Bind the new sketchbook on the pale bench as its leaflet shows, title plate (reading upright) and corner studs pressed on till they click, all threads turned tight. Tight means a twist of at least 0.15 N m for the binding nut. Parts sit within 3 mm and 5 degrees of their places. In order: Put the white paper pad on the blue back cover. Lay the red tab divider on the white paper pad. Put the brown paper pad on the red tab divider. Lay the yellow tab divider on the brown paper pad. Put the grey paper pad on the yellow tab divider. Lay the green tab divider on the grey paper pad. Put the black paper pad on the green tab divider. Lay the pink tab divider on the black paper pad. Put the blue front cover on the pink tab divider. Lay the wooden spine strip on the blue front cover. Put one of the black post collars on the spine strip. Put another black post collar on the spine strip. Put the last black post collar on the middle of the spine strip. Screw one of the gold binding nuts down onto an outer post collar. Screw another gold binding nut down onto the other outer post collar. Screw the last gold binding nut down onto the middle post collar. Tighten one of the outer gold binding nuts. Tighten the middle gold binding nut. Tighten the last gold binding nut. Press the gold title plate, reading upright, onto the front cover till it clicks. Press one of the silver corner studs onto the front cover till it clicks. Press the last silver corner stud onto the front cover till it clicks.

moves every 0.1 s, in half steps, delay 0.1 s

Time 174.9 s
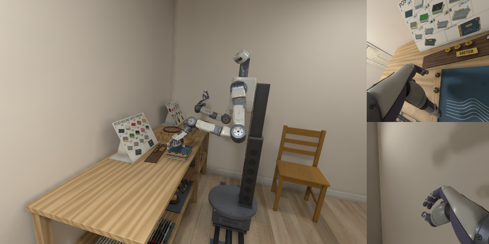C514 R562544752484408536587505549013t515533624i524561625m507561625r490540566l479539559e620601698 L495629554500600500596500529096t516512623i523398626m506394625r490460566l478461559e592586522

R393556308527456425500e571504500
R370518291533438436500e525496517
R374500278537432446500e496494525
R396506261543428449500e486494528
R419510249548426458500e466492529
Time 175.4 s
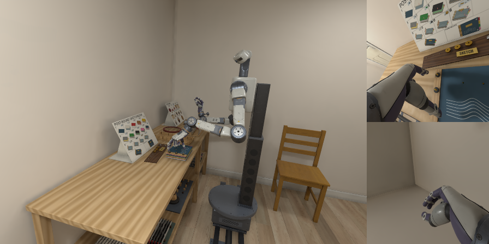C514 R533557702426432497547446569013t515533624i524561625m507561625r490540566l479539559e634603698 L495628554500600500596500529096t516512623i523398626m506394625r490460566l478461559e592586522

R432506245554422468500e432488532
R441508252559422475500e404480534
R456524270563426477500e394474536
R476544293566436478500
R492564323567448478500
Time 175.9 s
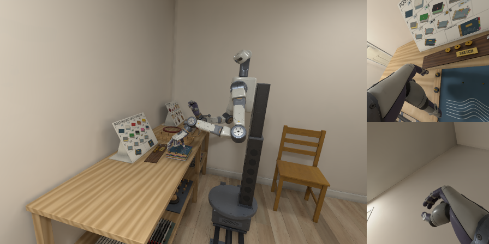C514 R518562638436471429489412546013t515533624i524561625m507561625r490540566l479539559e618600703 L495629554500600500596500529096t516512623i523398626m506394625r490460566l478461559e592586522

R501578356568458480500
R502590389566466482500e415454527
R498598417566474484500e421452524
R494598444563484487500
R489592469559490491500
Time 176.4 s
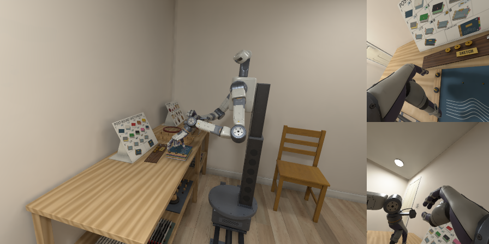C514 R519585603464526410467407486013t515533624i524561625m507561625r490540566l479539559e597590709 L495629554500600500596500529096t516512623i523398626m506394625r490460566l478461559e592586522

R486584488554494494500
R482578503548498497500
R482568513542502498500
R482556517536504501500
R483544519531504502500
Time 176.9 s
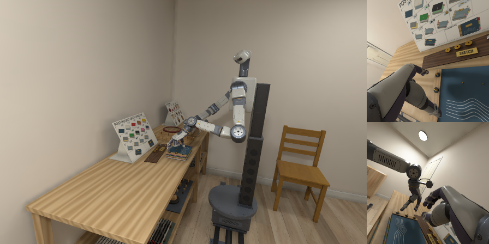C514 R516608600470564429463423447013t515533624i524561625m507561625r490540566l479539559e584579713 L495629554500600500596500529096t516512623i523398626m506394625r490460566l478461559e592586522

R484534516522502501500
R488524514516502502500
R493516509510502501500
hold
hold
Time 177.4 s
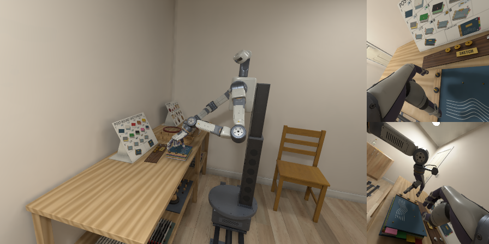C514 R513616604467575443463434435013t515533624i524561625m507561625r490540566l479539559e579575714 L495629554500600500596500529096t516512623i523398626m506394625r490460566l478461559e592586522

hold
R493512483t500499500i500501500 L479492509500506500500t499495501i501502500m500506500
R488526461 L455486521500512500500t499490501i501508500m500512500
R482544436 L419488538500526500500t500485501i500508499m500513500
R477552425 L394496548500536500500t500487500m500512500
R476556423 L379500556500542500500t500488500i500507499m500512500
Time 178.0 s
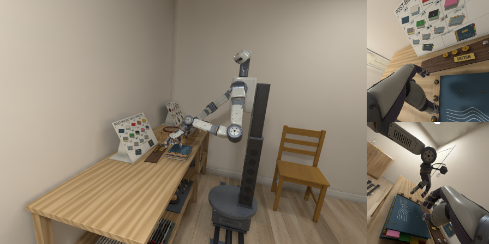C514 R511621598468575443463434435014t515532624i524561625m507561625r490540566l479539559e578577707 L487627558500600500598500521082t515502624i524407626m506404625r490460566l478461559e584586523

R478552431 L377502557500544500500t500487500i500512500m500512500
R487544451 L385510555500542502500t500486500i500513500m500512500
R492532471 L396522550500536502500t500488500i500512500m500512500
R498524488 L425540537500522502500t500499500i500504500m500504500
R498514498 L457550523t500498500i500502500m500502500r500500499l501500499
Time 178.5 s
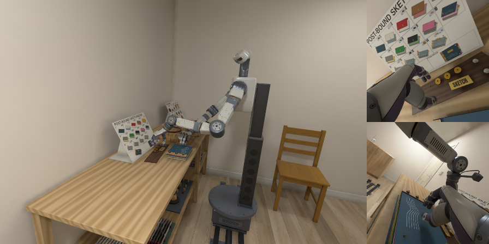C514 R507633583468575443463434435014t515532624i524561625m507561625r490540566l479539559e577582686 L458629571500600499599500486045t515482624i523422625m506422625r490460566l478461559e558582534

R500508502 L483540511t500498500i500505500m500504500r500499500l501500500
Lr500499500
Lt500499500i500501500m501500500r500500501l500500501
R500500500502500500500 Lt500495499i500502499m500502499r500500499l500500499
Lt500498500i500501500m500501500r500501500l500500501
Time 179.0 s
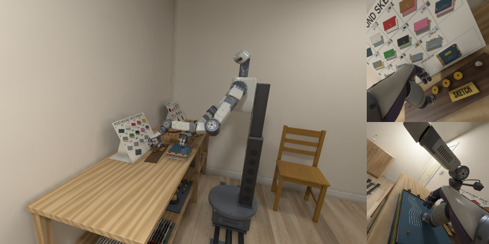C514 R506635583468575443463434435014t515532624i524561625m507561625r490540566l479539559e577582684 L452635574499600499598500483037t515480624i523428625m506428625r490459566l479461559e553583540

Lt500497500i500503500m500503500r500500499l500500499
Lt500494499i500504500m500504500r500500498l500499498
Lt500501500i501500500m500500501r499500500l500500501
Lt500502500i500499500m500499500r500500501l500500501
hold
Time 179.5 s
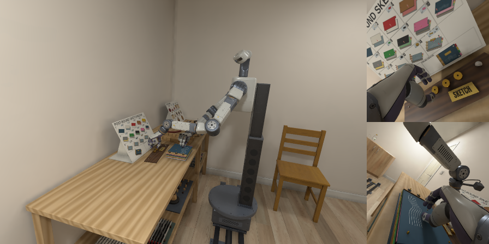C514 R506635583468576443462435434014t515532624i524561625m507561625r490540566l479539559e577582684 L452636574499600500598501483028t515474624i524431625m506431625r490460565l479461558e554583540

Lm500499500
R500504500
R500508500
R500514500
R500516500
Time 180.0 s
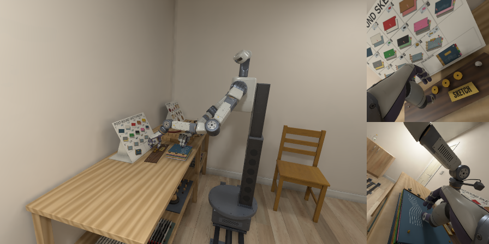C514 R506635583468576443463435434013t515533624i524561625m507561625r490540566l479539559e577582684 L452636574499600500598501483034t515478624i523429625m506429625r490460566l479461560e554583540

R500518498
R500516498t500494502
R498518500t500492503
R498518502t500489503
R498518502t499486504
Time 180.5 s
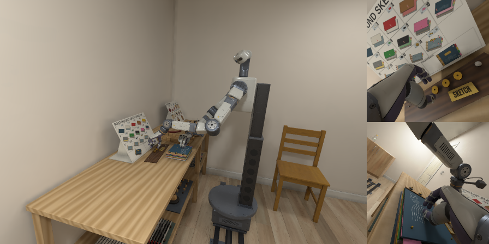C514 R506638583468575443463434434004t516542621i524561625m507561625r490540566l479539559e578583682 L453635574499600500598501483034t515478624i523429625m506429625r490460566l479461560e554583540

R498520502t499482505
R498520500t499479505
Rt499477505
Rt498474506
Rt498472506
Rt498470506
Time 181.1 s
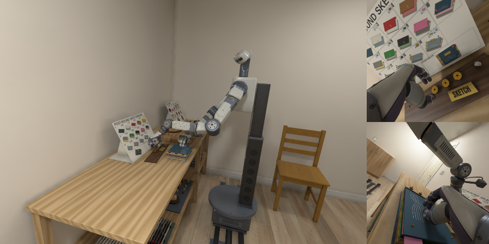C514 R506638583468575442463434435003t516543621i524561625m507561625r490540566l479539559e578583681 L453635574499600499598501483034t515478624i523429625m506429625r490460566l479461560e554583540

R498522502t499468505 L498508498
R498526502t499466505 L498528498
Rt499465504 L498548498502500498500
Rt499463504 L496548499
Rt499461504 L495536497t500496500i500504500m500505500
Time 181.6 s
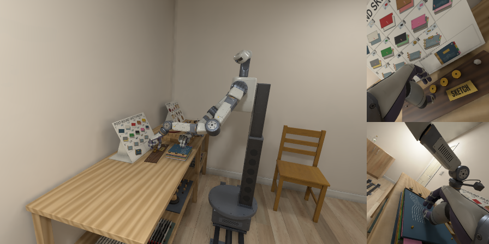C514 R507637583468575442463433435005t515541622i524561625m507561625r490540566l479539559e578583681 L453639574500600500598500483034t515478624i523429625m506429625r490460566l479461560e554583541

Rt499460504
Rt500460504 L498510498t500496500i500504500m500505500
Rt500459503 Lt500497500i500504500m500505500
Rt500459503 Lt500497500i500504500m500505500
Rt501458503 Lt500497500i500504500m500505500
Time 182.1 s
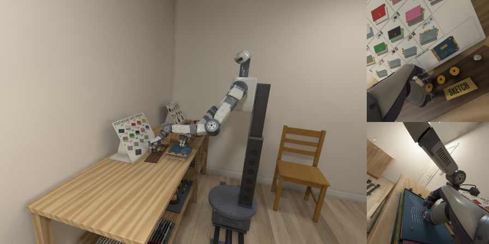C514 R507637582468574442463433435007t515539622i524561625m507561625r490540566l479539559e578583681 L453644574500600500598500483024t515473624i523434625m506434626r490460566l479461560e553584543

R499528506 Lt500497500i500505500m500500499
Lt500501500i500505500m500500499
Rt502459502 Lt500497500i500501500m500503499
Rt502460502 Lt501490497i499503498m500507498r500500498l500500498
R499530506t502461502 L498502498i499504498r500500497l501500497
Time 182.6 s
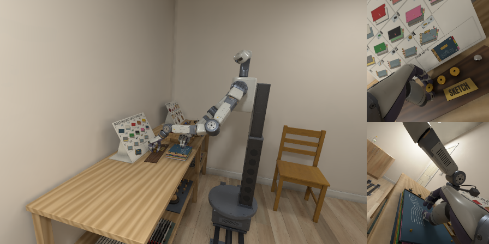C514 R506636582468574442463433435009t515537623i524561625m507561625r490540566l479539559e578583681 L453644574500600500598500483020t515472624i524438626m506436625r490460566l479461560e553584543

L498496498t501489497i499506498m500507498
Rt502461502 L498486498m499508497r500500497l501499497
L498476498r500500497
L498466500t500489497l500500498
Rt503461503 L500452498r500500497l500500498
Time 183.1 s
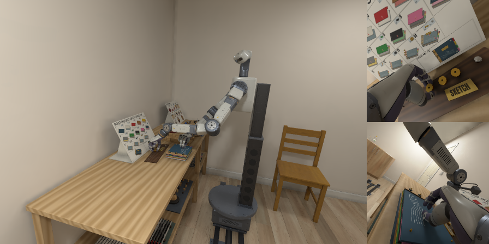C514 R506637582468575442463433435010t515537622i524561625m507561625r490540566l479539559e578583681 L453641574500600500598500483017t515471624i524439625m506438625r490460562l479460555e554584542

L505436495500498500500
Rt503460503 L521428489500482500500i499504499r500499497l500499498
R501528508 L540432482500462500500
L563458473500436498500t500488496i499505498l500499498
Rt503461503 L576482467500416498500t501486496i499506498m500508497r499499498
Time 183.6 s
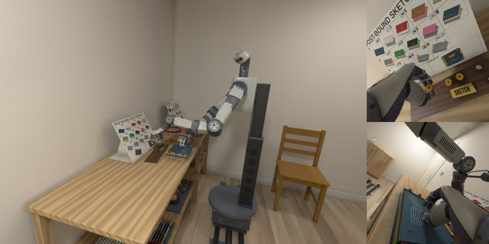C514 R506636582467574442463433435010t516536622i524561625m507561625r490540566l479539559e578583681 L457626572499600500600501494017t515471624i523438625m506438625r491459558l479459553e557583536

L584500463500406498500t501484495i499507497m500509496l500499499
L584504463500402500500t501483495i499507498
L586504463500402500500r500498499
L588504463500402498500i499506498e533534548
L588504463500402498500e525528549
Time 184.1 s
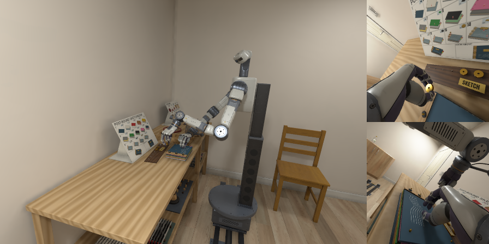C514 R506636582467574442463433435010t516536623i524561625m507561625r490540566l479539559e578583681 L477623563499600501576500565016t515470624i523439625m506438625r490458556l478458551e570593542

L586506463498402498500e520524552
L576506467500412498500e519524558
L564502470500422498500e523532604
L561506473499434496500e530532633
L562516479499456496500e537522602
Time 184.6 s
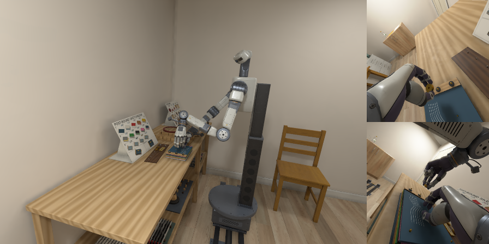C514 R506636582467574442463433435010t516536623i524561625m507561625r490540566l479539559e578583681 L497623554498600500510500600016t515470624i523439625m506438625r490457556l478458551e577600557

L554520480499476496500
L530516485498490498500t500484495i499505498
Rt502461502 L509508493t500489497i500503499m500507497
L498504500500500498500
hold
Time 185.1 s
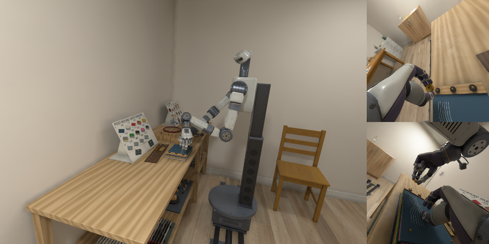C514 R506636582467575442463433435010t516537623i524561625m507561625r490540566l479539559e578583681 L508625550499600500488500599016t515470624i523439624m506438625r490457556l478458551e584603570

Lm500508497
hold
hold
hold
hold
hold
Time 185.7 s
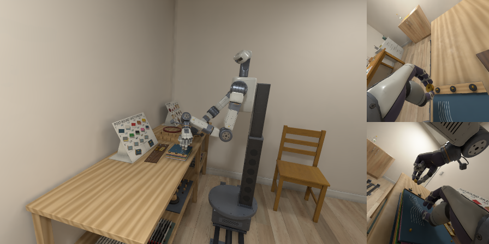C514 R506636582467575442463433435010t516537623i524561625m507561625r490540566l479539559e578583681 L508625551500600500488500599017t515470624i524439625m506438625r490457556l478458551e583603570

Rt501461502
L496504499
hold
L496504499
Rt500461503
Rt500462503
hold
Rt500463503 L496506501
L492518499
